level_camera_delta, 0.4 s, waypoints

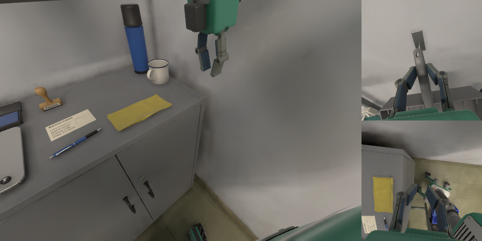R 69 142 319, 14 99 10, 56 0 -83, 22. L -390 -241 460, -63 23 74, 76 0 65, 23. Base. Camera 1226, 0 70 72, 100 0 0

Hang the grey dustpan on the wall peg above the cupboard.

R500500500501500500500 L495504506501499500477 B501500500
